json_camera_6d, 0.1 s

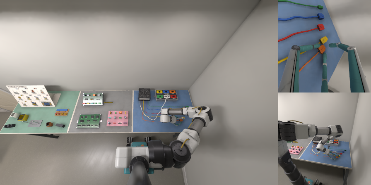R 486 318 1174, 81 19 56, 40 52 -75, 37, tips 0 -25 199, 21 12 200, -21 13 200. Base. Camera 1200, 0 -49 -87
{"arm": {"position": [0.486, 0.318, 1.174], "rotation": [0.440, -0.829, -0.346, 0.396, 0.524, -0.754], "gripper": 0.037, "thumb": [0.000, -0.025, 0.199], "index": [0.021, 0.012, 0.200], "middle": [-0.021, 0.013, 0.200]}, "base": [0.000, 0.000, 0.000]}

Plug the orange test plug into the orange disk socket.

{"arm": {"position": [0.486, 0.317, 1.172], "rotation": [0.439, -0.834, -0.333, 0.397, 0.513, -0.761], "gripper": 0.038, "thumb": [0.000, -0.027, 0.201], "index": [0.021, 0.013, 0.200], "middle": [-0.022, 0.012, 0.200]}, "base": [0.000, 0.000, 0.000]}
